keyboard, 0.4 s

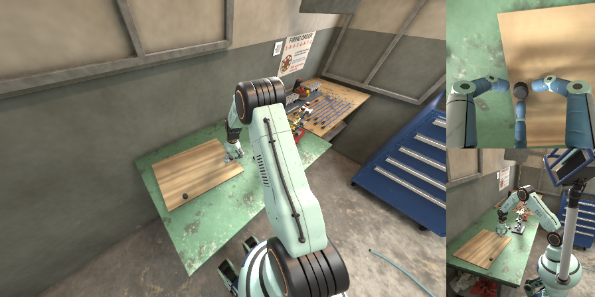R 49 692 571, 0 100 0, -100 0 5, 40, tips 0 -28 133, 24 14 133, -24 14 132. Base. Head -37 47. Camera 709, 0 73 69, 100 0 0

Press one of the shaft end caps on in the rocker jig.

> f2 x6 thumb 0 7 0 index -5 -3 0 middle 4 -2 0
